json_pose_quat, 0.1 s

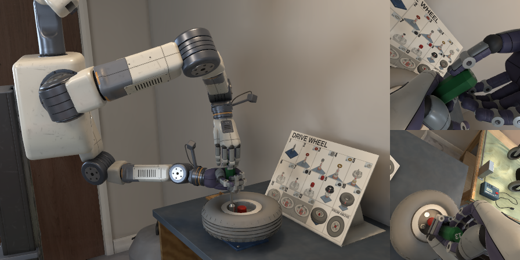R 542 -61 1107, 2 34 -94, -6 -94 -34, 26, tips 15 27 124, 22 67 126, 4 68 125, -12 62 121, -28 64 109. L 557 -116 1053, 23 -97 -4, -97 -23 6, 10, tips 15 -7 124, 19 -31 82, 6 -33 82, -9 -31 79, -19 -32 72. Base. Camera 85 -1429 1562, 24 94 -24, 96 -26 -6
{"right": {"position": [0.542, -0.061, 1.107], "rotation": [0.170, -0.985, 0.030, -0.006], "gripper": 0.026, "thumb": [0.015, 0.027, 0.124], "index": [0.022, 0.067, 0.126], "middle": [0.004, 0.068, 0.125], "ring": [-0.012, 0.062, 0.121], "little": [-0.028, 0.064, 0.109]}, "left": {"position": [0.557, -0.116, 1.053], "rotation": [0.447, 0.578, -0.428, 0.531], "gripper": 0.010, "thumb": [0.015, -0.007, 0.124], "index": [0.019, -0.031, 0.082], "middle": [0.006, -0.033, 0.082], "ring": [-0.009, -0.031, 0.079], "little": [-0.019, -0.032, 0.072]}, "base": [0.000, 0.000, 0.000]}

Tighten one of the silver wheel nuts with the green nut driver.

{"right": {"rotation": [0.175, -0.985, 0.004, -0.001], "gripper": 0.027, "thumb": [0.015, 0.026, 0.124], "index": [0.021, 0.069, 0.126], "middle": [0.004, 0.070, 0.125], "ring": [-0.012, 0.064, 0.121], "little": [-0.028, 0.066, 0.109]}, "left": {"middle": [0.006, -0.033, 0.083], "ring": [-0.009, -0.030, 0.078], "little": [-0.017, -0.033, 0.072]}}
